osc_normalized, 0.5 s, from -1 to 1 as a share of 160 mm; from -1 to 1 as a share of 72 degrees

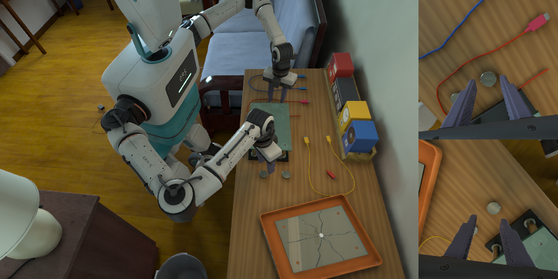R 474 -98 91, 13 6 -99, -77 64 -6, 44. L 430 266 43, 0 0 -100, 98 -22 0, 44. Base. Camera 524 -527 861, -31 50 -81, 92 37 -12

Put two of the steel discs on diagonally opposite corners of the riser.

[-0.037, 0.011, -0.273, -0.044, 0.094, -0.021, 0.31, 0.000, 0.000, 0.000, 0.000, 0.000, 0.000, 0.31, 0.000, 0.000, 0.000]
